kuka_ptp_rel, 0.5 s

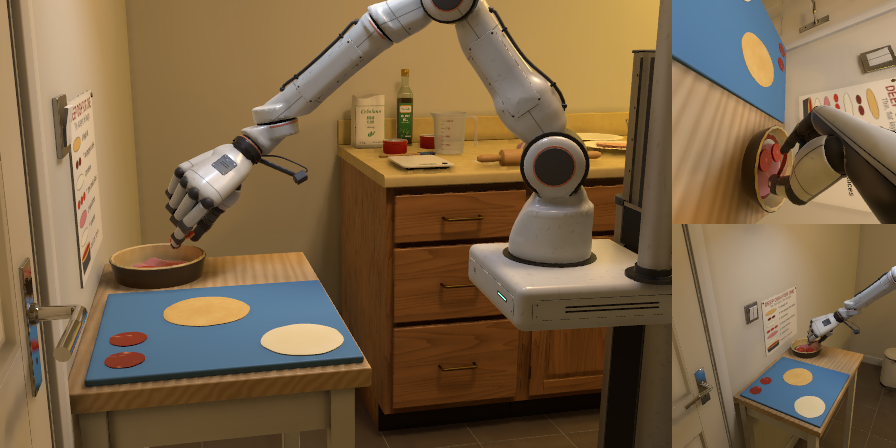R joints 23 27 103 -94 -41 36, 739 -153 78, 51 -27 -82, 50 87 2, 25, tips 22 33 176, 21 97 178, 9 62 99, -14 58 89, -30 56 80. Torso joints 507. Base. Camera 630 1332 451, -12 -97 -23, -99 13 -1

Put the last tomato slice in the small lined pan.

PTP_REL {A1 -4.67, A2 6.90, A3 -12.76, A4 -21.70, A5 15.07, A6 28.20}
GRIP(21.3)
